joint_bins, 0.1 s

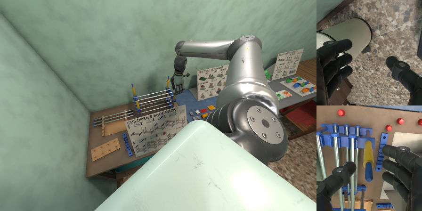R joints 106 72 -123 84 -75 7 -66, 470 -552 1046, -2 1 -100, -97 22 2, 38, tips 0 -29 145, 23 27 147, 0 27 146, -23 27 146. L joints -7 12 -124 25 -12 -21 -107, -193 315 524, -32 25 -91, 50 -77 -39, 50, tips 0 34 145, 23 -33 147, 0 -33 147, -23 -33 147. Torso joints 896. Base. Head -41 52. Camera 109 -52 1616, 47 -41 -78, -66 -75 0

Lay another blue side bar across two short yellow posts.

136 129 126 132 123 128 131 77 128 128 128 128 128 128 128 128 128 128 128 128 128 128 128 128 128 128 128 101 128 128 128 128 128 128 128 128 128 128 128 128 128 128 128 128 128 128
